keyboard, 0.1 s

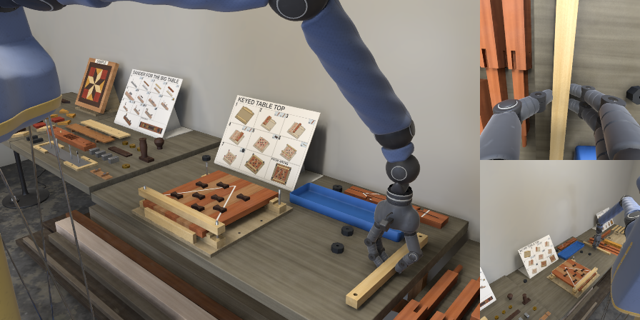R 378 692 993, 0 100 0, -72 0 70, 23, tips 0 -22 176, 15 23 178, -15 23 178. Base. Camera 724, -1 37 93, 100 2 0

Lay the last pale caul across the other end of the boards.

> a6 r14 w7 q2 x15
